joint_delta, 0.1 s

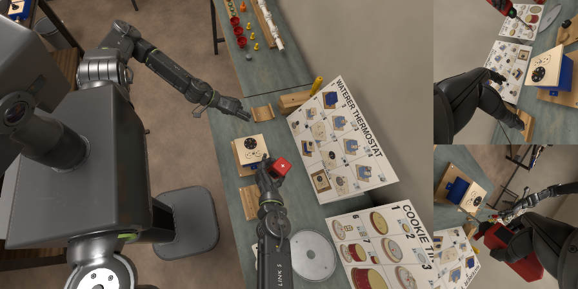R joints 72 50 -104 114 -11 3 -8, 472 -11 284, 78 54 -32, -60 79 -12, 36, tips 20 12 104, 18 62 107, 3 59 107, -10 56 102, -24 83 88. L joints -11 71 -31 124 -10 -23 46, 417 259 182, 45 6 -89, -71 62 -32, 81, tips 13 11 103, 20 -89 104, 5 -89 105, -8 -34 56, -18 -33 50. Torso joints 940. Base. Camera 286 -184 953, 3 40 -92, 98 -20 -6

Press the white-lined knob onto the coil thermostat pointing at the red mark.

R447612564475505639470485t497525494i500488498m500491497r499496499l500500500 L500500499500500499499500i500500500m500500500r500500500l500500500 B500500500
